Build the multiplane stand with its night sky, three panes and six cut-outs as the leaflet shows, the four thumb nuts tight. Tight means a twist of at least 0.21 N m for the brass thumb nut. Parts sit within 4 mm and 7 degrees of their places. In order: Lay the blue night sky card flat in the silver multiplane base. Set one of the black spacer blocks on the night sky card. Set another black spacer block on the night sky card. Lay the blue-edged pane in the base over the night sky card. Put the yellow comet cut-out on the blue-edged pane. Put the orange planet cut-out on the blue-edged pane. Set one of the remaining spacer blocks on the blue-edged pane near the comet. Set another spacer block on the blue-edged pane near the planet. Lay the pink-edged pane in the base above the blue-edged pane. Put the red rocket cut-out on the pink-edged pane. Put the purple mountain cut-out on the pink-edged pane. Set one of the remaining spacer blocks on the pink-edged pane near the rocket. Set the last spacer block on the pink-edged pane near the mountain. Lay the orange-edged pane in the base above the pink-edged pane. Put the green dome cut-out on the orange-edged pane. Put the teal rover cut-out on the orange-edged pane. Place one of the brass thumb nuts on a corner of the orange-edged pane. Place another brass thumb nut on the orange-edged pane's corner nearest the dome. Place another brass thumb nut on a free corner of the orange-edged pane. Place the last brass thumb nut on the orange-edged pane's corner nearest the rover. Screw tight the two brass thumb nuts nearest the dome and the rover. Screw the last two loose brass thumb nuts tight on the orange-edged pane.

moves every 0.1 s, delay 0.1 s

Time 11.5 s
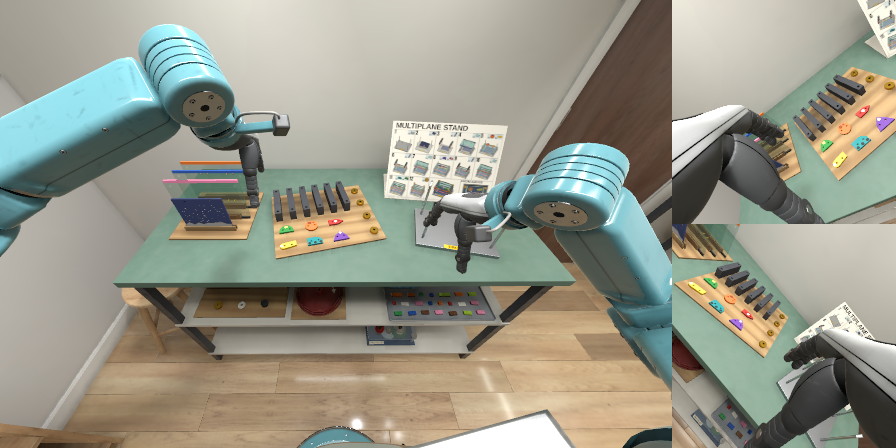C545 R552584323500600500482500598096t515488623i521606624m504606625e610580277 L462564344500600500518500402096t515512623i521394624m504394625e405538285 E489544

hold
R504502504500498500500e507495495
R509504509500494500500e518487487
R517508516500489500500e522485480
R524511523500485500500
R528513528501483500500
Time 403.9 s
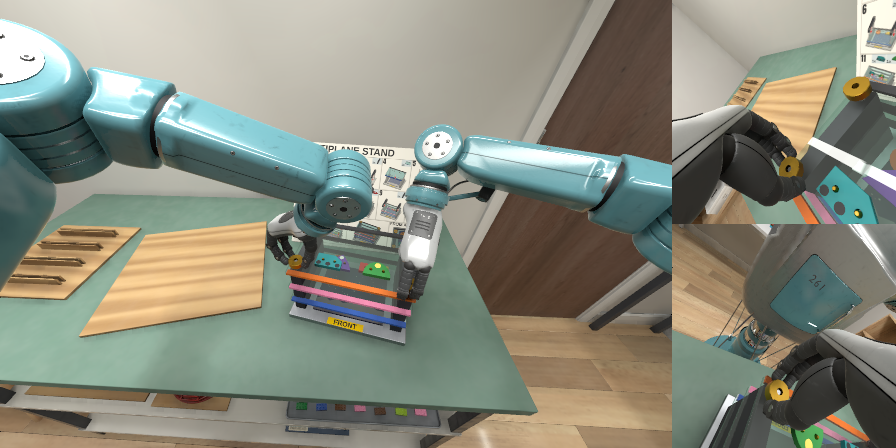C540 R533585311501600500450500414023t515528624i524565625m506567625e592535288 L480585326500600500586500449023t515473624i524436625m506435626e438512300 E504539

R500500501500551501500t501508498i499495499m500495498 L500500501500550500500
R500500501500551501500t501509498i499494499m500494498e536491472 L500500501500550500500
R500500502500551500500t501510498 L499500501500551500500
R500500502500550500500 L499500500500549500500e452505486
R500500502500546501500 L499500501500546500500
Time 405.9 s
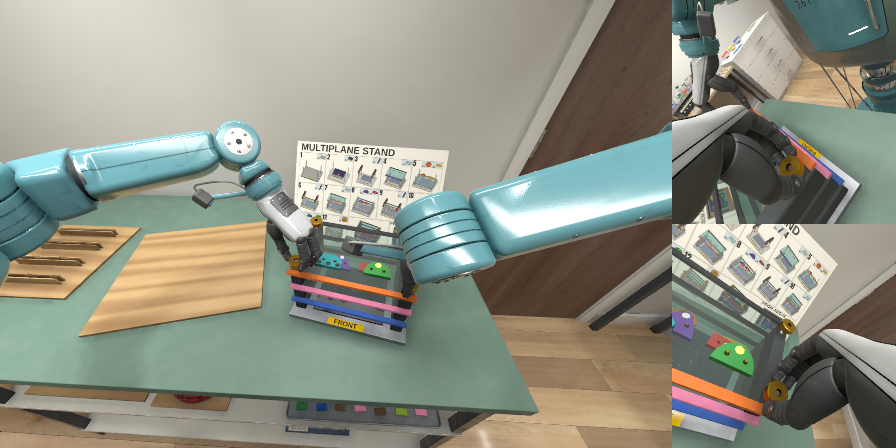C540 R533585311499600501560500580023t515527625i524564625m506565625e590516285 L480585326501600501420500560022t516472624i524435625m506435626e405537299 E504539

R501500500499552499500e456479504 L501500501499551501500t497489497i499507498m501507497
R502500500499552499500e465490504 L501500500499551501500
R501500500499546500500 L501500500500545501500
R501500499500535500500e485501503 L501500500500535501500e530493504
R501500500500522500500e487492498 L501500500499522501500
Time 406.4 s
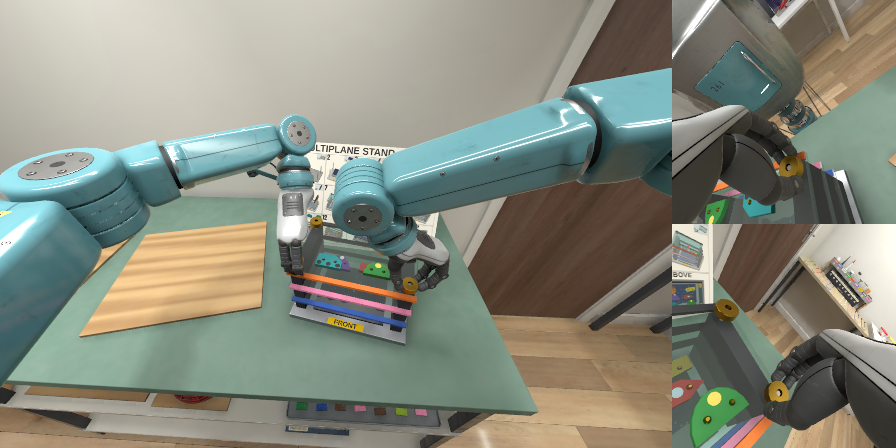C540 R533585311500600500600500504023t513527624i524563625m506565625e570511289 L480586326501600500496500600022t514472624i525435625m507434626e428537306 E504539

R501500500 L501499500499510501500
R501500500499502500500t503513497
hold
Rt504512497 Lt501490498i498506499
R501500500500500500500t501506499i500498500m500498500 Lt500495499i499503500m500504499
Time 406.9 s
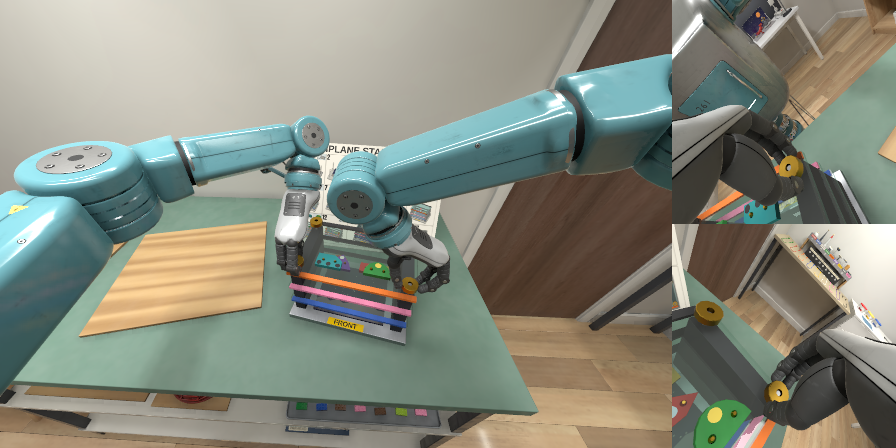C540 R533585311500600500600500490023t514527624i524563625m506565625e567509288 L480585326500600500510500599022t513472624i525436625m507434626e434535306 E504539

Rt499500500i500501500m500501500 Lt500500499i501500500m500499500
Rt499499500 L501500500t500501500i500499500
Rt500499500i500502500m500502500 Lt500501500i500498500m500498500
Rt500498500i500503500m500502500 Lt500502500i500498500m500498500
Rt500498500i500503500m500503500 Lt500503500i500497500m500497500
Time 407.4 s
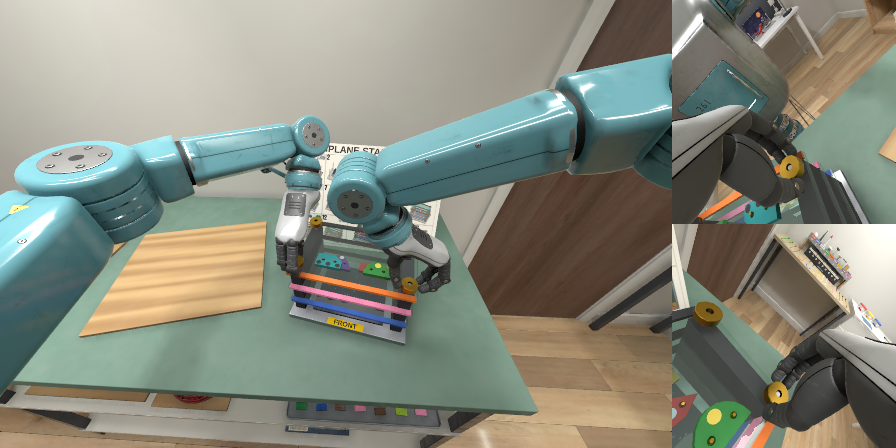C540 R533585311500600500600500490027t513524625i524565625m506567625e567509288 L480585326500600500510500599027t514474624i525433626m507432626e434535306 E504539

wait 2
Rt501500500i500502500 Lt501500500m500500499
Li499499499m499501499
R500500500500498500500t502501500 L500500500500498500500t501500500
R500500500500495500500 L500500500500495500500t501500500
R500500500500487500500 L499500500500487500500e489497498
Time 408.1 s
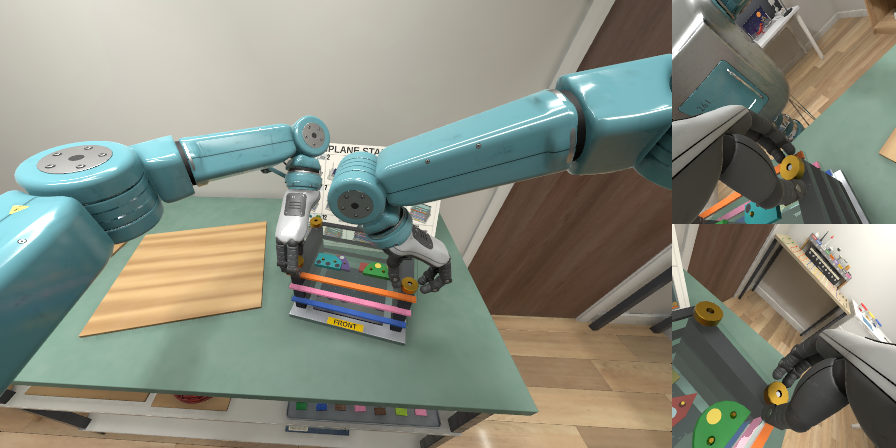C540 R533585311500600500600500491031t514523625i524569625m507570625e567509288 L481585326500600499509501600031t514476624i524430625m506430625e433535306 E504539

R500500500500476500500 L500500500501476500500
R500500500500464500500 L500500500501464500500
R500500500500453500500e520489490 L500500500500453499500e459500491
R500499500500448500500 L500500500500447499500
R500499499500447500500t499501499 L500499500500446500500e450494481
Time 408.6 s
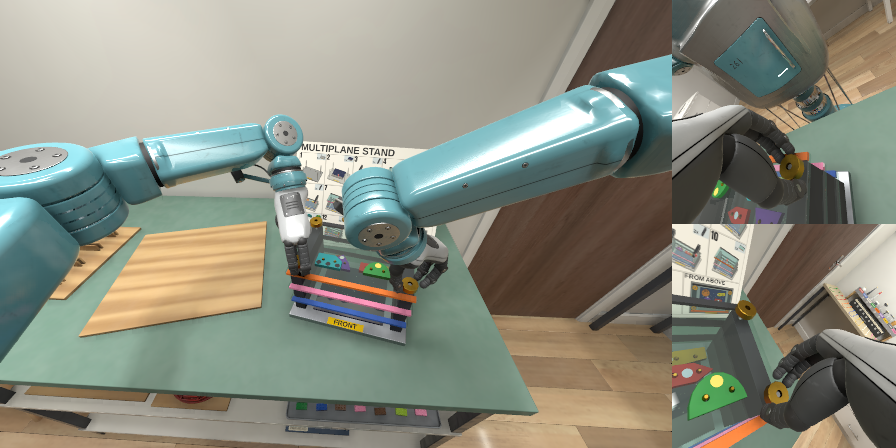C540 R533586311500600500590500544031t515523625i524569625m506570625e573506286 L481586326500600500457499590031t515476624i524430625m506430625e421535304 E504539

R500500500500447500500 L500499500500446499500
R500500500500446500500e548503480 L500500500500446499500e459488476
R500500500500449500500 L500500500500449499500
R500500500500454501500t500501500e546510477 L500499500500454499500e478477480
R501500500500457501500 L500500500500457499500e490467483
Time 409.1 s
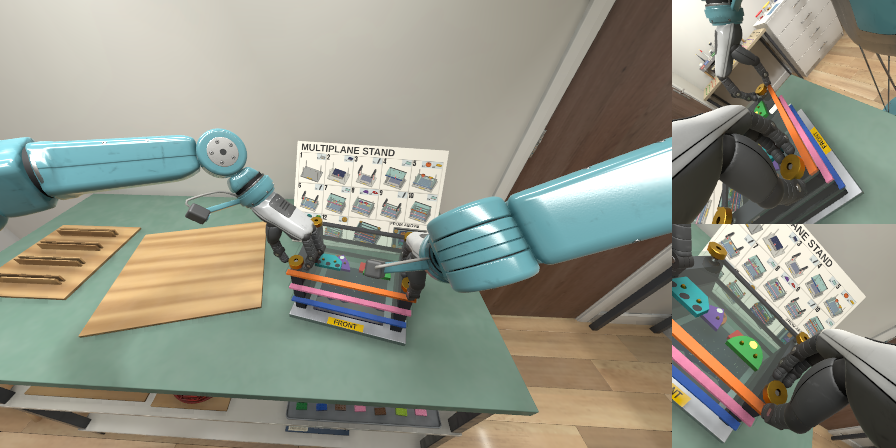C540 R533585311501600500513500599031t515524624i524569625m506570625e595506276 L481585326499600501401499513031t515476624i524430625m506430625e398530294 E504539

R501500500500462500500 L500500500500462500500
R501500501500467500500 L500499500500466499500
R500501501500468500500e513501486 L500500500499468499500e504481495
R500500500500468500500 L500500500499468500500e506490499
R500499500500468500500 L500500500500468500500
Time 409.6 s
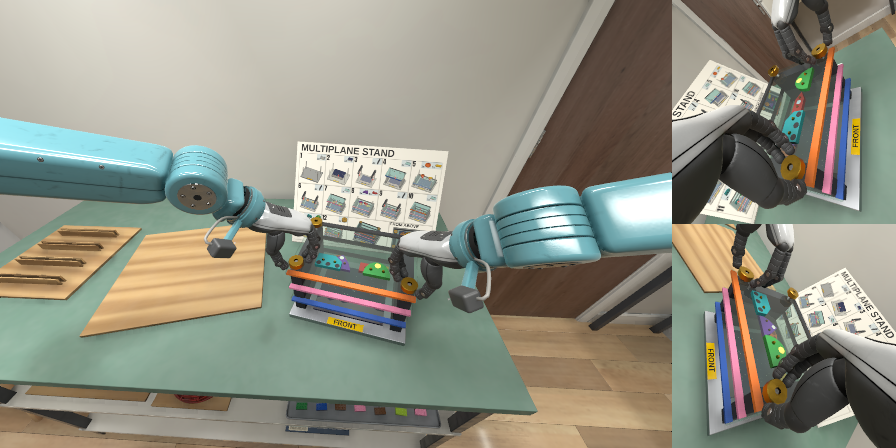C540 R533586311500600500446500584030t515524624i524569625m506570625e609510267 L480586326500600500415500447031t515476624i524430625m506430625e396515287 E504539

R500499501500469500500e511516499 L501499501501468500500
R500500501500468500500e514534505 L501499501501466500500
R500501500500464500500e512545510 L501500501500464499500
R500501500500461500500e505546513 L500500501500462499500
R501501499500457500500 L500500500500458500500
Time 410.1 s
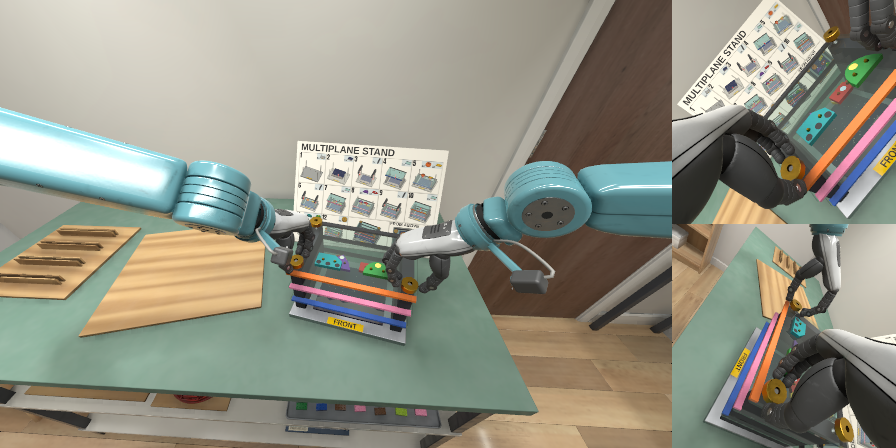C540 R532585311500600500408500538030t515524624i524569625m506570625e615522267 L480585326500600500462500408031t515476624i524430625m506430625e403511290 E504539

R501501499500451500500 L500500500500452500500
R500500500500447500500 L500501500500447500500e550495514
R499500500500446500500 L500500501500446500500
R499500500501446500500 L500500500500446500500e546501509
R499500500501446500500 L500500499500445500500
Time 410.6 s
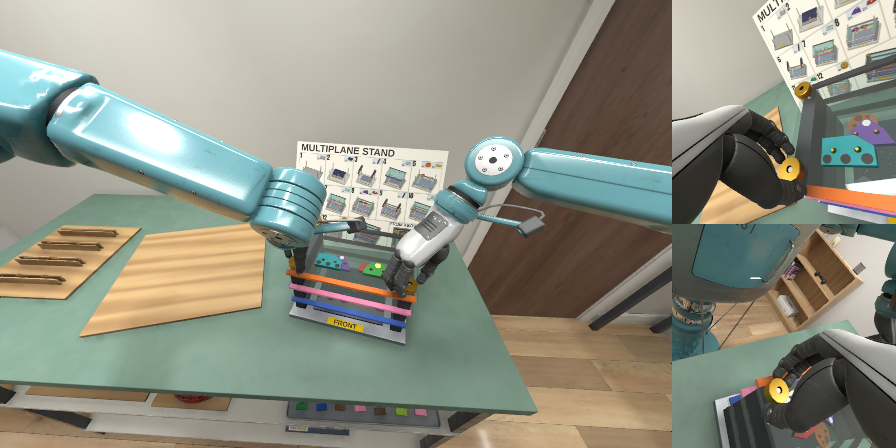C540 R533585311500600499413500451030t515524624i524569625m506570625e605536280 L480586326500600500548500412032t515477624i524430625m506430625e426508297 E504539

R500500500500452500500e461497522 L500500499500452500500
R500501500500462499500 L500500500499463500500
R500500500501476499500 L500500500500477500500
R500500500501490499500 L501500500500490500500
R501500500
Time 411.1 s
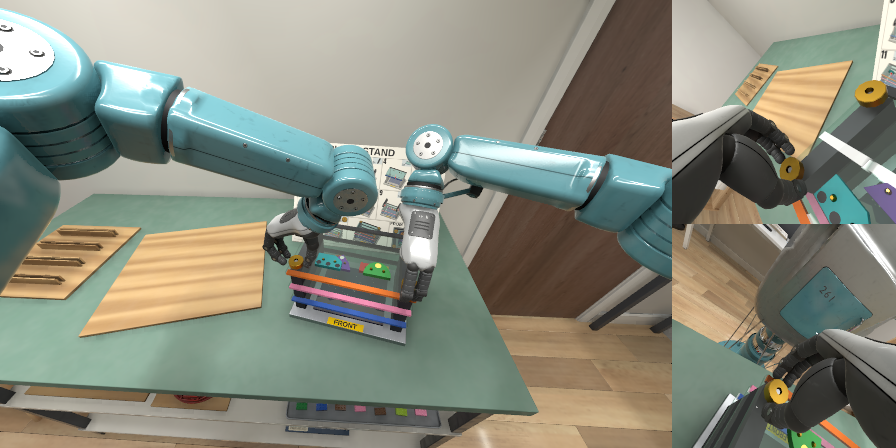C540 R532585311499600500471499404030t515524624i524569625m506570625e588536290 L480585326500600500596500471032t515477624i524430625m506430625e441511300 E504539

L500500500
R500500500500500500500
hold
hold
Rt500504500i500495500m500495500 Lt500495500i500503500m500505500
hold
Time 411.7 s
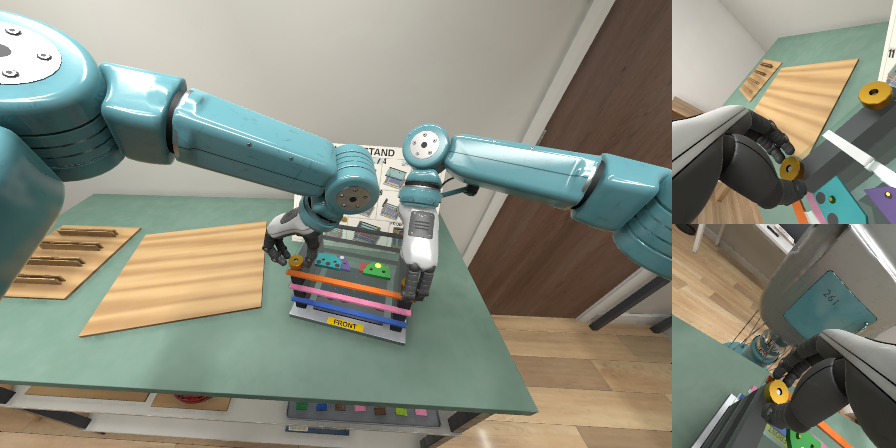C540 R533585311500600500473500404030t515524624i524569625m506570625e588536290 L480585326500600500596500473031t515477624i524430625m506430625e441512300 E504539

Ri500495500m500495500 Li500503500m500505500
Rt501500500i499499500m500499500 Lt500501500i500503501m501500500
Rt501505499i499498499m500497499 Li500503501
Rt501509498i499496499m500495498 Li500504500
Rt501512497i499495498m500494497 Li500506500m499500500
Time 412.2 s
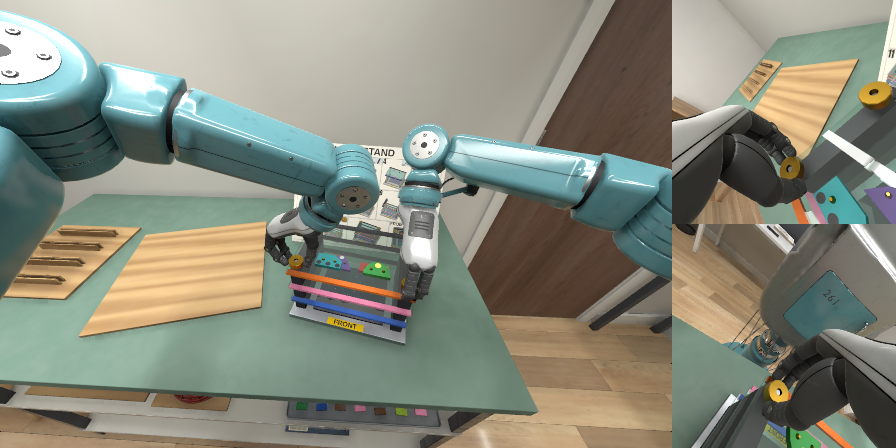C540 R533585311500600500473500404024t515527624i524566625m507566626e588536290 L480585326500600500596500473027t515476625i524435626m507433625e441512300 E504539

Lt500496499i500502499m499502499
Ri499494499m499494498 Lt501492499i499503499m499504499
hold
Lt501492498i499504498
Lt500492498i499505499m500503499
R500500500500505500500e504497498 L500500500500504500500
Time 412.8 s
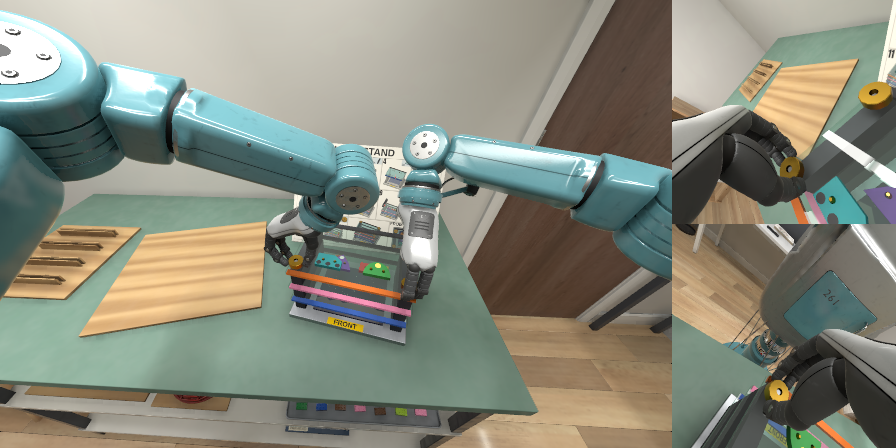C540 R533585311500600500473500404023t515528624i524565626m506566625e588536290 L480585326500600500596500473024t515474624i524436625m506435625e441512300 E504539

R500500500500513500500e509496496 L500500500500512500500
R500500500500525500500 L500500500500525500500e489491496
R500500500500539500500 L500500501500539500500
R500500500500548500500 L500500500500548500500
R500501501500551500500e538496474 L499501500500551500500e462494491
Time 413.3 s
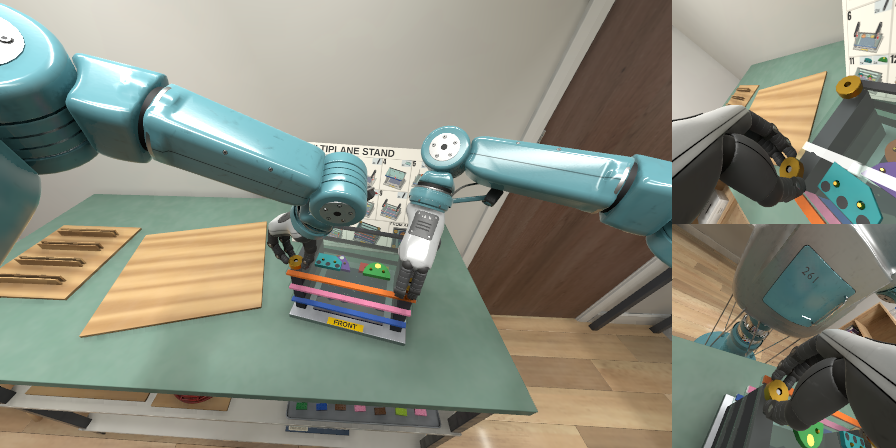C540 R533586311500600500441500420023t515528624i524565626m506566625e596535286 L480586326500600500580500441024t515474624i523436626m506435625e436509299 E504539

R500500501500551500500 L499501501500551500500t500490498i500506498m500504499
R500500501500551500500 L500500500500550500500t500489497
R500500502500549501500t500510498e526485473 L500500501500548500500t500488497e454507488
R500500502501546501500 L499500501500545500500m500504498
R500500501501543500500e509473481 L499500501500542500500e463509486
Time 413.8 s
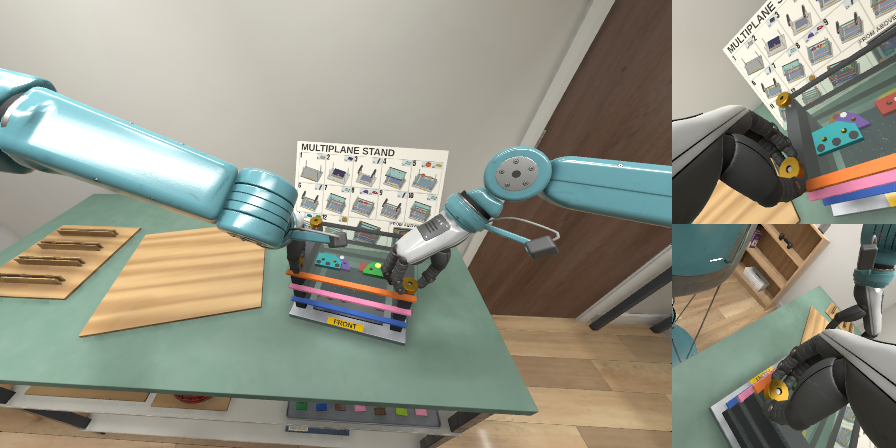C540 R532585311500600499400500500023t516528624i524565626m506565625e613530272 L481585326499600500499500400023t515474624i524437625m506435625e413509294 E504539

R500500502500539500500 L499501501499539499500
R501500502500536500500 L499500501499536499500
R501501501500535500500e498490497 L499501501499535500500e483504491
R501501501501535500500t498511497 L499501501499534500500
R501500502501535500500 L500500502500533500500
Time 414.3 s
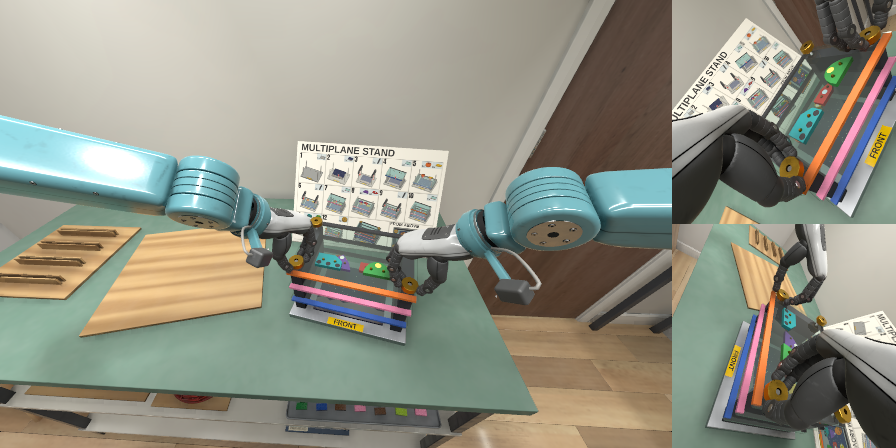C540 R533585311500600499425501566023t516527624i524565626m506565625e615519266 L481585325500600500433500426023t516473624i524436625m506435625e398513288 E504539

R501500502500535500500 L500500502500534499500e489528504
R501500502500537500500 L500500502499536500500
R501500502500539499500 L500500502499538500500e497551513
R502500502500543499500 L500501502499542500500
R501501502500548499500 L499501502499547500500
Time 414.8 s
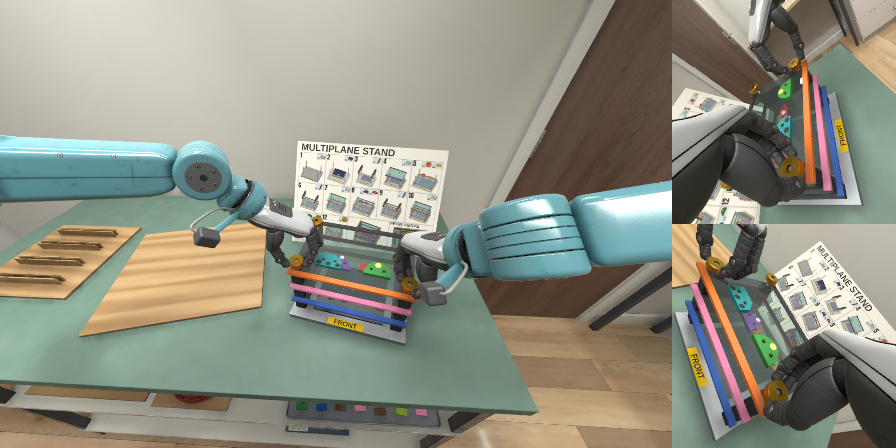C540 R532585311499600500482500598023t514527624i524565626m506565625e607516273 L481585325499600501401499483023t516474624i524436625m506435624e394528291 E504539

R502501501500551499500e452490526 L500501501499550500500
R502501501500552499500 L500501501499551500500t498490498i498508498
R502500501500552499500 L500500501499551500500
R502501500499551499500e459496513 L501500501499551500500e546503519
R502501500499551499500e459486505 L501501501499551501500e549496516
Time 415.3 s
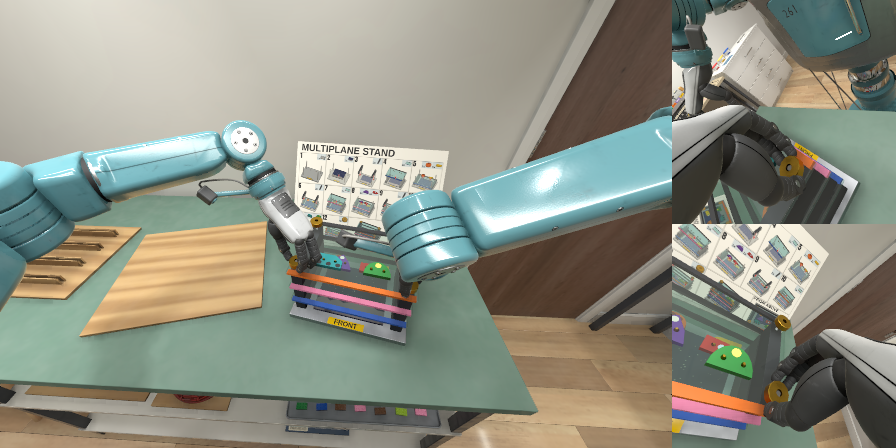C540 R533586312499600501568500574023t513526624i524564625m506565625e584513286 L480586326500600501426500568023t516473624i524435626m506434625e410539301 E504539

R502500500499552499500 L501500501500551501500
R501500499500545500500t502512498m500496499 L501500501499545501500e542496508
R501501499499535500500e484500503 L501500501499536501500e532491504
R501500499499522499500e485491498 L501500500500522501500
R500500499499510499500 L501500500500509501500
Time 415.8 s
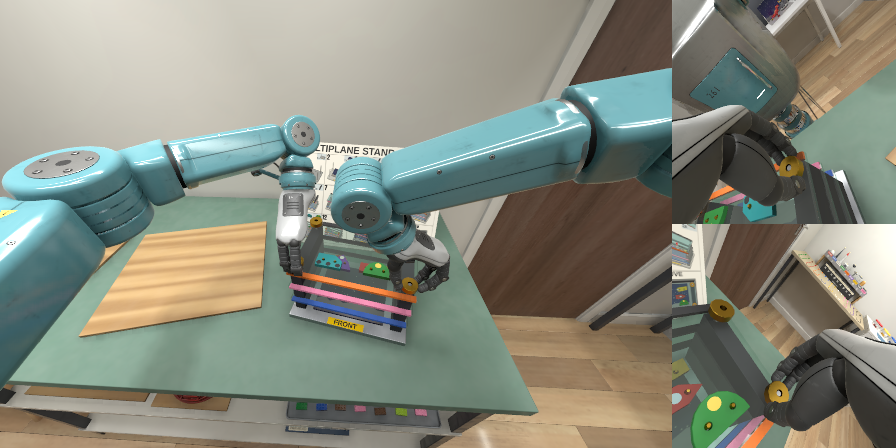C540 R533586311500600501600500499023t513526624i524563625m506565625e569511289 L480586326501600500502500600023t515473624i524435626m506434625e431536306 E504539

hold
R501501500t502512496
Rt502512497i500496499 Lt499491498i499507498
Rt501506499i500498499m500498499 Lt500496499i500503499m500503499
Rt500500501i499500500m500501500 Lt501500500i500499500m500499500
Rt500499500i500501500 Lt500501500
Rt500499500i500502500m500502500 Lt500502500i500499500m500498500
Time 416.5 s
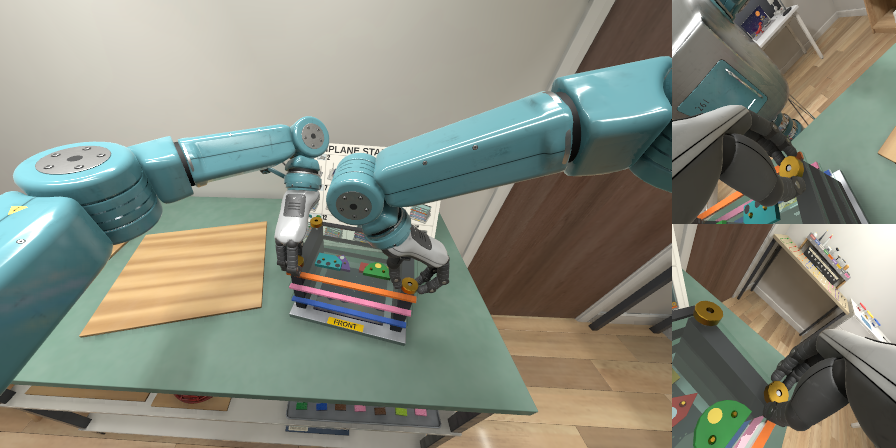C540 R533586311500600500599500490024t514525625i524564625m506565625e567510289 L480586326500600500510500600024t515473624i524435626m506433625e433536306 E504539

Rt500498500i500503500m500503500 Lt499502500i500498500m500498500
Rt500497500i500504500m500504500 Lt499503500i500498500m500498500
Lt500501500m500499500
Ri500503500 Li500497500
Rt501501500
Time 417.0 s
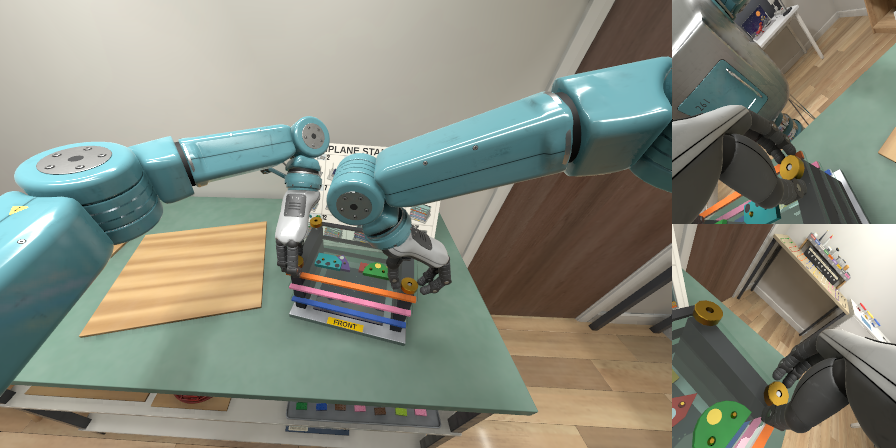C540 R533586311500600500599499490033t513521625i524569625m506570626e567510289 L480586326500600500510500600030t515476624i524432626m506431625e433536306 E504539

Ri500501500 Li499499500
R500500500500498500500t502502500 L500500500500499500500
R500500500500495500500 L500500500500496500500
R500499500500487500500 L500500500500487500500e491497499
R500500500500476500500 L500500500500475500500
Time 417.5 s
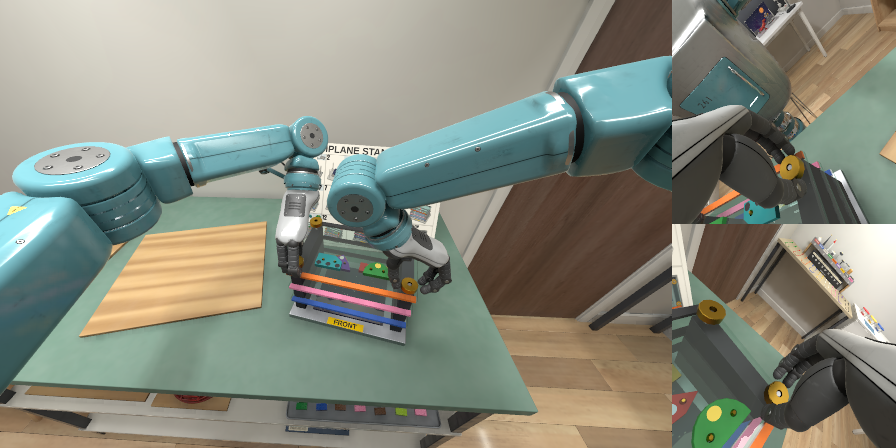C540 R533586311500600500600500496032t515523625i524570625m506570626e567509288 L481586325500600500505500600031t515476624i523430626m506431625e433536306 E504539

R500500500500463500500e513490493 L500500500500463500500
R499500500500453501500 L500500500500454499500
R500499500500448501500 L500500500500448499500e451498486
R500499500500447500500e536493486 L500500500500446500500
R500500500500447500500 L500499501500446500500
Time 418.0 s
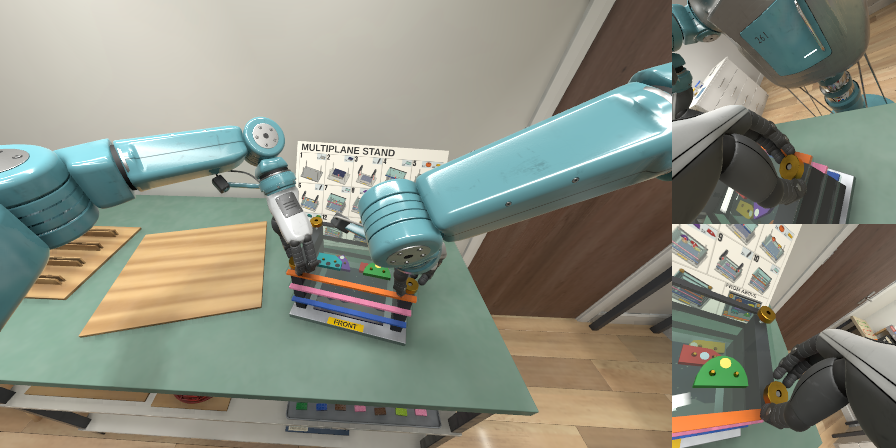C540 R533585311500600500573500568032t515523625i524570625m506570626e576505284 L481586326500600500432500574031t515476624i523430626m506431625e415535303 E504539

R500500500500447500500e547503481 L500499500500446499500e458488476
R501500500500449500500 L500500500500449499500
R500500499501453500500e546509477 L500500500501453499500e477477479
R500501500500457500500 L500500500501457500500e488467482
R500500501500462500500 L500499500500461500500
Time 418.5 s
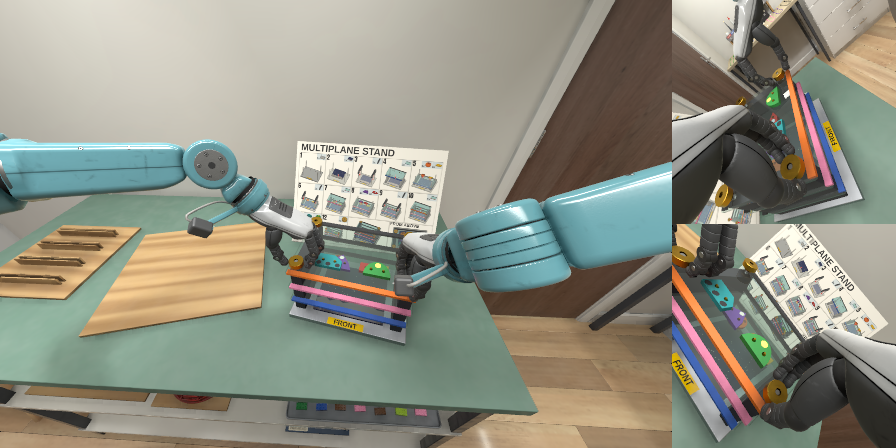C540 R532586311500600500488500599032t515523625i524570625m506570626e600507274 L480586326499600501401499489031t515476624i523430626m506431625e396527292 E504539

R501500501500466501500 L500499500499465499500
R501501500499467500500e514500485 L500500500499467499500e504482496
R500500500500468500500 L500500500500468500500e502497500
R499499500500469500500 L500500500500468500500e500510505
R500499501500469500500e510515500 L501499501501468499500e504515508
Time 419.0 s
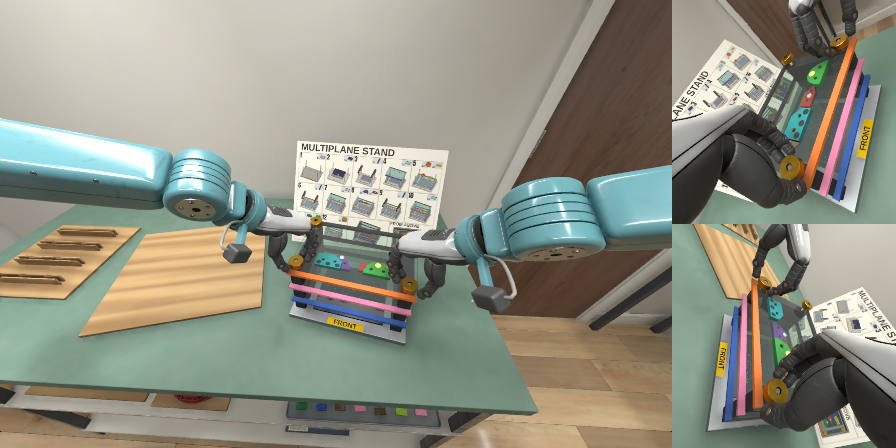C540 R533586311500600500432500573032t515523625i524570625m506570626e610509265 L480586325499600500426499432031t515476624i523430626m506431625e396515288 E504539

R500500501501468500500e514534505 L501499502501468499500
R501501500500466500500e513545509 L501500501500466500500
R501501500500463500500 L500500500500463500500
R500500500500459500500e496538517 L500500500500459500500
R499500499500452500500 L500500500500453500500
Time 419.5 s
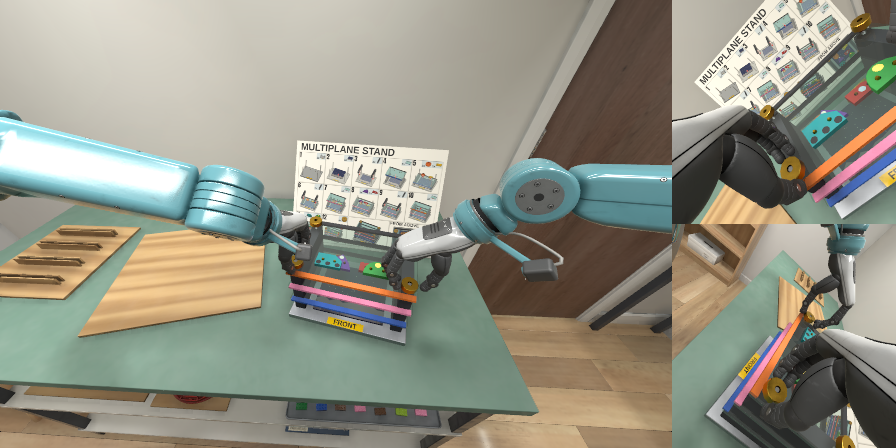C540 R533585311500600500402500518032t515523625i524570625m506570626e615525268 L480585326500600500482500402031t515476624i523430626m506431625e403517293 E504539

R501501499500447500500 L500500501500448500500
R500501500500446500500 L500501501500446500500e551494513
R499500500500446500500e462506530 L500501500500446500500
R500500500501446500500 L500500499500446500500e543503508
R500500500501451500500e461496522 L500500499499451500500
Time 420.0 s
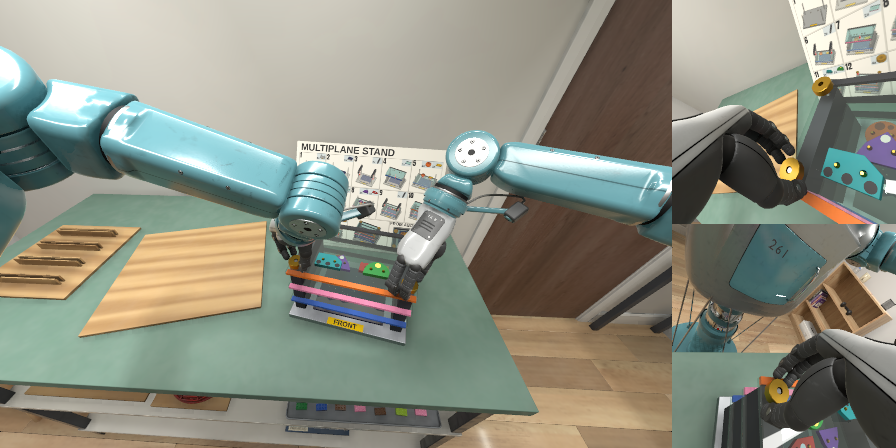C540 R532585311499600499430499429032t515523625i524570625m506570626e601536283 L480585326500600500571500430031t515477624i523430626m506431625e428514300 E504539

R500500500500461499500 L500500500499462500500e525501502
R500500500501474499500 L500501500500475500500e520493498
R500500500501488499500 L500500500501488501500
hold
hold
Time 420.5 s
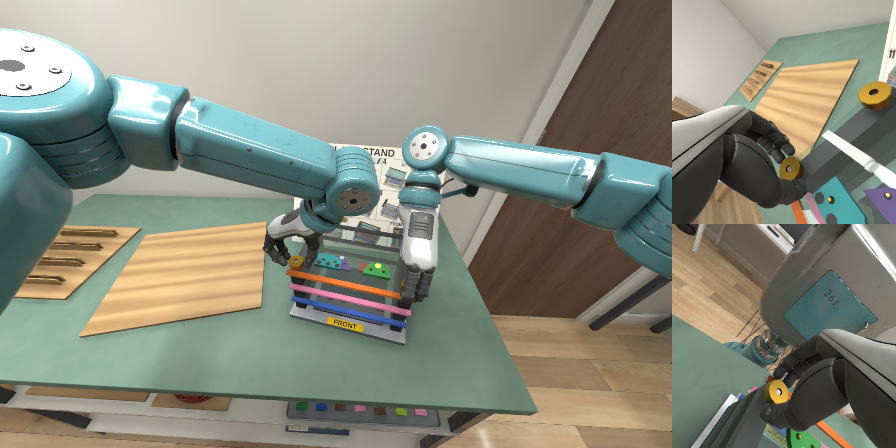C540 R532586311500600500474500404032t515523625i524570625m506570626e588535290 L480586326499600500596501473031t515476624i523430626m506431625e440514301 E504539

hold
Rt500506500i500495500m501495500 Lt500495500i500506499m500504500
hold
Rt500506500i500495500m500494500 Lt501500500i500506500m500504500
Rt500501500i500495500m500499500 Lt500501500i500499500m500504500
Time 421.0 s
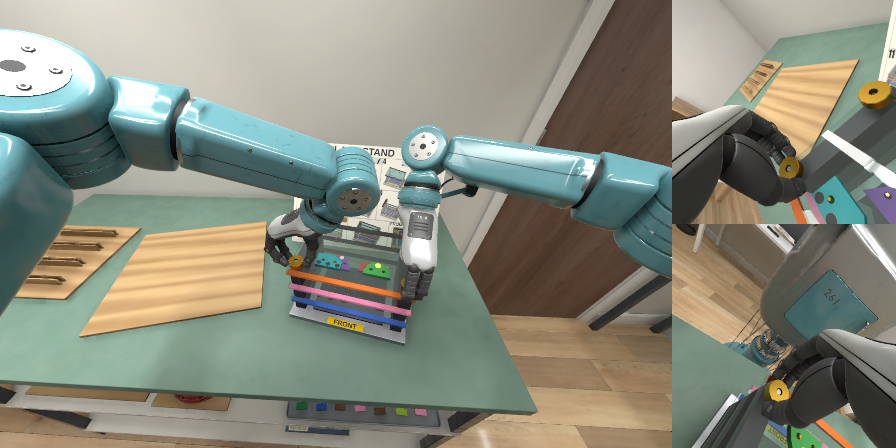C540 R532586311500600500473500404025t516527625i524566626m507567626e588535290 L480586326499600500596501473026t515475625i524435625m506434625e440514301 E504539

Rt500511497i499495499m499494498 Lt501493499i500501500m500502500
Rt502523492i498490497m499489495 Lt501480495i499506498m500506498
Rt503533487i498485495m499484493 Lt503470490i498512496m499511495
Lt502476492i499510497m499510496
Ri498484494m500484493 Lt503474491i499511496m500511495
Lt503471489i499513496m500512494
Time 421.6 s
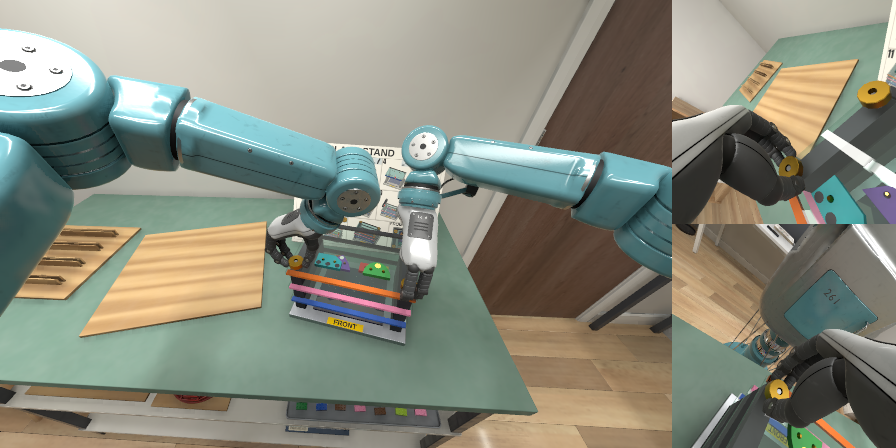C540 R532586311500600500473500404021t516529624i524564626m506566625e588535290 L481586326500600500596501473022t515472624i524436625m506435625e440514301 E504539

L499499501t503470489m500513494
Lt503470488
R500499501500504500500 L499499501500504500500
R500500501500512500500 L499499501500512500500
R500500500500524500500 L499499501500524500500
R500500500500539500500e531496484 L499500501500539500500
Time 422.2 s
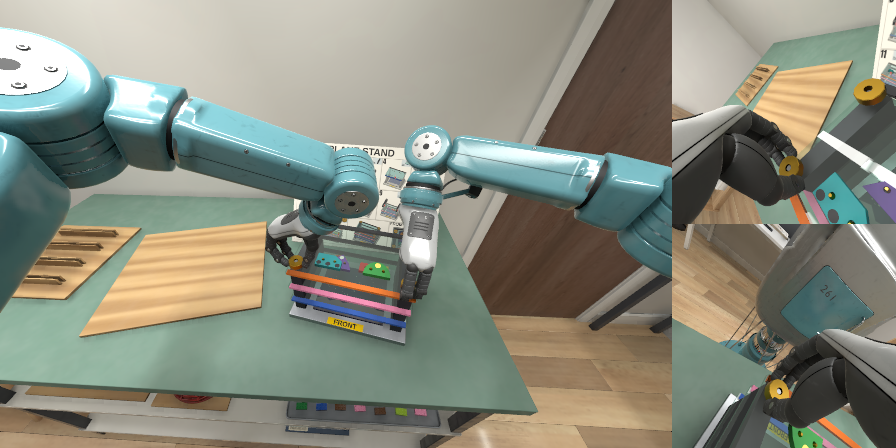C540 R532586311500600500466500406021t515529624i525564625m507566625e589536290 L481586326500600500594500465021t515472624i525437625m506435625e439514301 E504539

R500500501500549500500 L499500501500549500500
R500500501500553500500 L499499501500553500500e459493491
R500500501500553500500 L499500502500554500500
R500500502501553500500e533487470 L499500502500554500500e450502487
R500500502501551501500 L499499502500551500500
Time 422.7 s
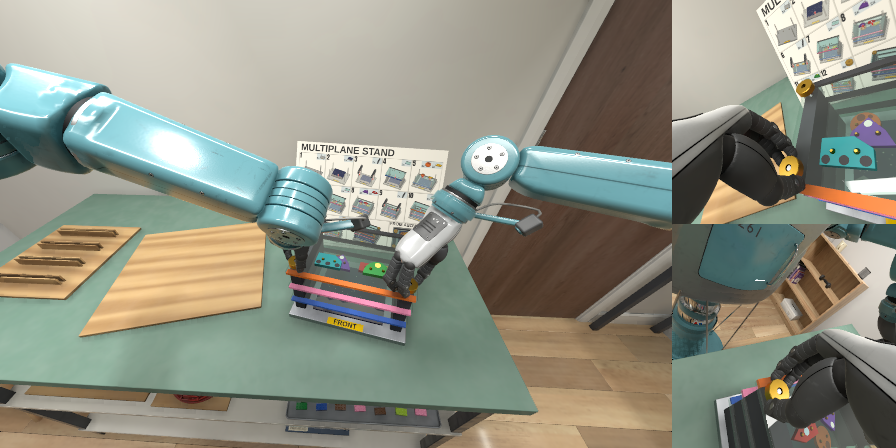C540 R532586311501600500406501465021t514529624i525564625m507566625e608533278 L481586326500600500535500406021t515472624i525437625m506436625e421511298 E504539

R500500502500545501500e516476477 L499499502500546500500e457507484
R500500502500540501500 L500500502500541499500
R500500502501537500500 L500500502500538499500
R500500502500535500500t505531487 L500500502500536500500e478504488
R500500502500535500500e497490499 L500500502500535500500e486500490
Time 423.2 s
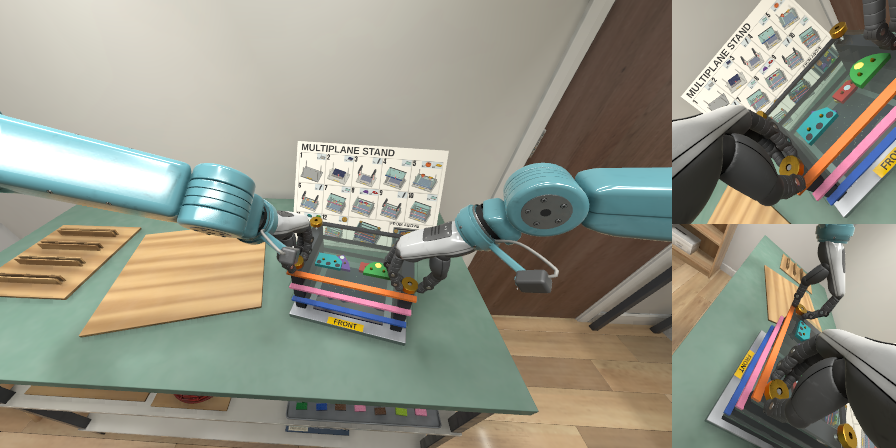C540 R533586311500600500411500545021t515529624i525564625m507565625e615522266 L481586326500600500455499411021t516472624i525437625m506436625e401515291 E504539

R500500502500535499500e498507506 L500500502500535499500
R501500502500535500500e496517511 L500500502500535499500
R501500503501535500500e493514514 L501500502501535499500e492522503
R501500503501533500500 L501499501501534499500t500471489i497514495e492533507
R501499503500531500500 L500499501500531499500
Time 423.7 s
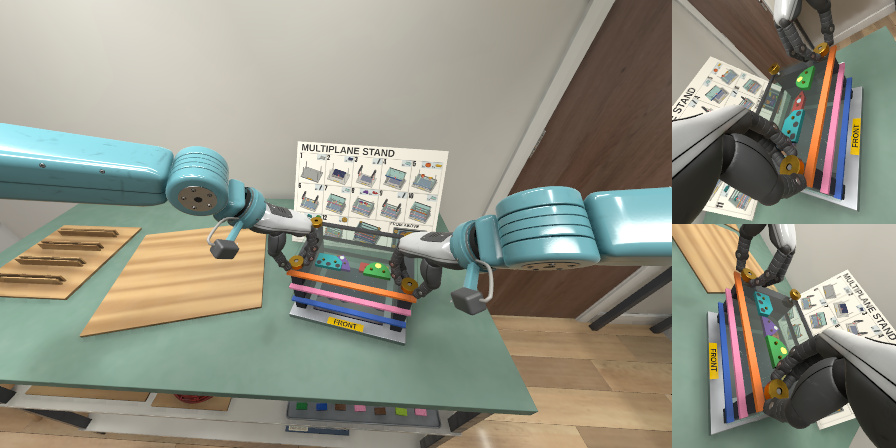C540 R532586311500600500455500589021t515529624i525564625m507565625e613524270 L480586326499600500410500455021t518472624i525436625m506436624e395519289 E504539

R501499502500524500500 L501500501500524500500
L501499501500512500500
hold
R502499502500501500500
Lt498471489
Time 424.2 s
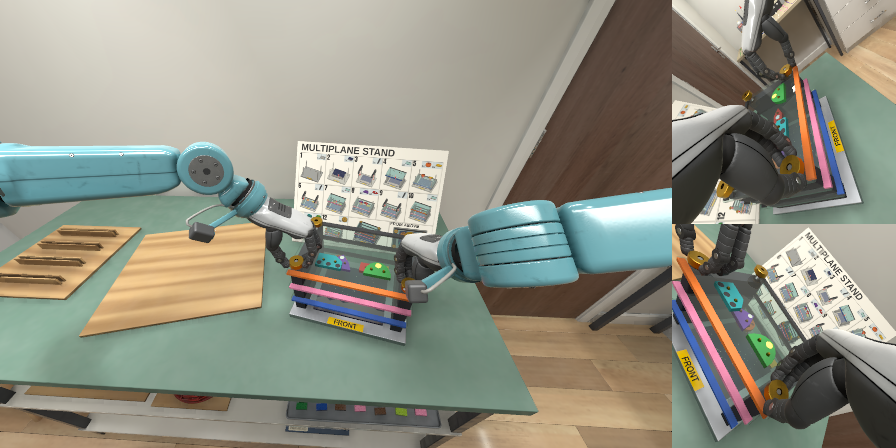C540 R532586311500600500486500599021t515528624i525563625m507565625e608523275 L480586326500600500401500487021t518471624i524436625m506436624e394528291 E504539

hold
R501500502500508499500 L501500501500508500500
R501500502500523499500 L501500501500523500500
R501500502500535500500t506532487m499485494e470491520 L500500501500535500500t497471489m500511495
R502500502500539500500 L500500501500539500500
